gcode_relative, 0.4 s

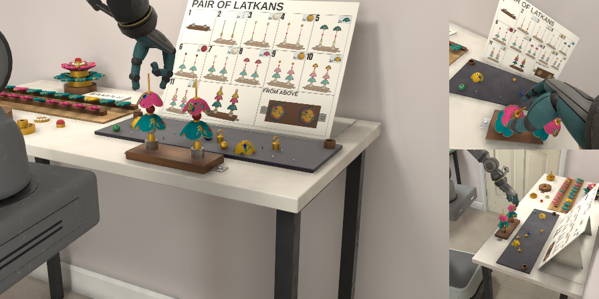R 472 -20 139, 4 26 -97, 85 -51 -10, 28, tips 12 11 105, 12 66 106, 5 37 62. Camera -422 -512 344, 89 35 -31, 36 -93 0

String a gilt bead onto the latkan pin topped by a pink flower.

G91 G1 X74.6 Y-1.5 Z-2.8 A0.6 B-2.2 C6.5 S10.8
M100 (thumb) 0.5 5.0 -0.9
M100 (index) 1.1 -8.7 -1.5
